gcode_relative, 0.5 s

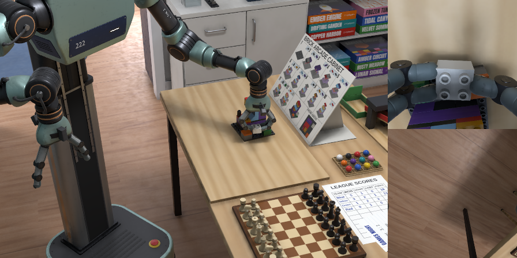R 350 -359 325, 0 0 -100, 0 100 0, 126, tips 0 -75 146, 12 74 147, -12 74 147. L 433 418 68, 0 0 -100, -70 -72 0, 26, tips 0 23 129, 12 -20 130, -12 -20 130. Base. Camera 1303 -942 1107, -55 64 -54, 77 64 -3

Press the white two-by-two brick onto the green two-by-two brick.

T1 G91 G1 X-0.1 Y0.4 Z0.1
T2 G91 G1 X-1.0 Y60.3 Z-7.1 A-0.1 B-0.2 C11.0 S11.3
